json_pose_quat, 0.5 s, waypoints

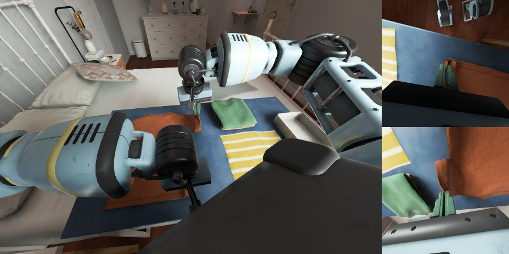R 529 -267 883, 9 -18 -98, 43 90 -12, 3. L 302 -102 834, -5 -12 -99, 40 91 -13, 4. Base. Head -31 49. Camera 204 -41 1233, 56 -34 -75, -52 -85 0
{"right": {"position": [0.529, -0.267, 0.883], "rotation": [0.064, 0.214, 0.972, -0.078], "gripper": 0.003}, "left": {"position": [0.302, -0.102, 0.834], "rotation": [0.014, -0.207, -0.976, 0.063], "gripper": 0.004}, "base": [0.000, 0.000, 0.000], "head": [-0.549, 0.850]}

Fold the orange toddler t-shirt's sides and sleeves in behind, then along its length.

{"right": {"position": [0.557, -0.202, 0.913], "rotation": [0.051, 0.209, 0.968, -0.126], "gripper": 0.002}, "left": {"position": [0.311, -0.078, 0.844], "rotation": [0.029, -0.206, -0.971, 0.121], "gripper": 0.000}, "head": [-0.547, 0.849]}
